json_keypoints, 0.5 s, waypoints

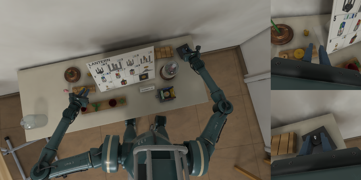R 728 -260 817, 74 17 -65, 22 -97 0, 28. L 389 437 886, 75 -20 -64, -24 -97 2, 19. Base. Camera 288 101 1922, 11 0 -99, 4 -100 0
{"right": {"points": [638.6, -280.8, 894.1, 722.4, -236.4, 816.6, 733.2, -283.7, 816.5]}, "left": {"points": [299.6, 460.4, 961.8, 384.5, 417.6, 885.9, 394.0, 455.7, 885.2]}, "base": [0.0, 0.0, 0.000]}

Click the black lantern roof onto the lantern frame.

{"right": {"points": [526.3, -370.5, 1008.0, 587.9, -300.9, 931.4, 601.5, -316.0, 931.3]}, "left": {"points": [299.5, 460.4, 961.8, 384.4, 417.6, 885.9, 393.9, 455.7, 885.2]}, "base": [0.0, -0.1, 0.000]}
